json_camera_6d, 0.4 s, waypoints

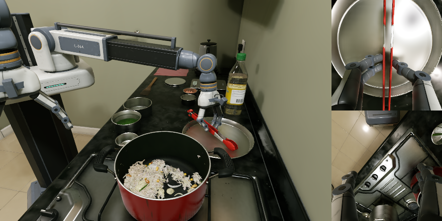R -303 47 434, 2 88 48, 84 -28 47, 126, tips 0 -75 146, 12 74 147, -12 74 147. L 176 64 751, 12 94 31, -88 24 -41, 16, tips 0 19 144, 12 -15 146, -12 -14 146. Camera 1318, -2 -88 -48
{"right": {"position": [-0.303, 0.047, 0.434], "rotation": [-0.546, -0.391, 0.741, 0.838, -0.275, 0.472], "gripper": 0.126, "thumb": [0.000, -0.075, 0.146], "index": [0.012, 0.074, 0.147], "middle": [-0.012, 0.074, 0.147]}, "left": {"position": [0.176, 0.064, 0.751], "rotation": [0.465, 0.219, -0.858, -0.877, 0.244, -0.413], "gripper": 0.016, "thumb": [0.000, 0.019, 0.144], "index": [0.012, -0.015, 0.146], "middle": [-0.012, -0.014, 0.146]}}

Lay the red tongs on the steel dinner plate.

{"right": {"position": [-0.303, 0.047, 0.434], "rotation": [-0.546, -0.391, 0.741, 0.838, -0.276, 0.471], "gripper": 0.126, "thumb": [0.000, -0.075, 0.146], "index": [0.012, 0.074, 0.147], "middle": [-0.012, 0.074, 0.147]}, "left": {"position": [0.176, 0.067, 0.753], "rotation": [0.463, 0.219, -0.859, -0.878, 0.246, -0.410], "gripper": 0.002, "thumb": [0.000, 0.015, 0.143], "index": [0.012, -0.012, 0.145], "middle": [-0.012, -0.011, 0.145]}}
